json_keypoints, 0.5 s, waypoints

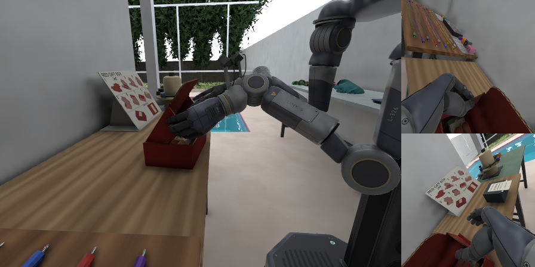R 549 -140 939, 84 38 -38, 37 -92 -12, 75, tips 15 2 125, 22 93 125, 4 90 126, -12 93 122, -30 91 108. L 596 106 919, 86 -35 -38, -32 -94 14, 0, tips 15 -38 125, 22 -50 125, 4 -52 125, -12 -52 121, -27 -49 110. Base. Camera 462 631 1064, 10 -94 -32, -99 -10 -1
{"right": {"points": [447.9, -186.2, 985.1, 531.4, -96.2, 945.2, 566.2, -183.9, 933.7], "thumb": [15.0, 1.7, 124.9], "index": [21.7, 93.1, 125.5], "middle": [4.0, 90.4, 125.7], "ring": [-12.3, 93.0, 122.1], "little": [-29.5, 91.2, 108.3]}, "left": {"points": [493.2, 148.3, 965.0, 592.8, 96.9, 920.9, 599.2, 115.7, 918.1], "thumb": [15.4, -37.9, 124.6], "index": [22.0, -49.7, 125.5], "middle": [4.1, -51.8, 125.0], "ring": [-11.8, -52.1, 121.4], "little": [-27.3, -48.5, 109.5]}, "base": [0.0, 0.0, 0.000]}

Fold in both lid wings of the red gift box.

{"right": {"points": [456.0, -219.6, 998.1, 504.8, -109.3, 945.6, 574.7, -191.4, 948.9], "thumb": [15.5, -5.1, 124.6], "index": [21.5, 98.0, 125.2], "middle": [4.4, 98.8, 125.4], "ring": [-12.6, 98.7, 121.6], "little": [-27.5, 98.2, 105.8]}, "left": {"points": [493.5, 148.5, 964.3, 592.8, 96.3, 920.3, 599.2, 115.0, 917.3], "thumb": [22.1, -73.9, 105.6], "index": [18.5, -30.2, 116.5], "middle": [4.6, -43.6, 121.2], "ring": [-11.3, -48.3, 119.9], "little": [-27.4, -48.5, 109.5]}, "base": [0.0, 0.1, 0.000]}
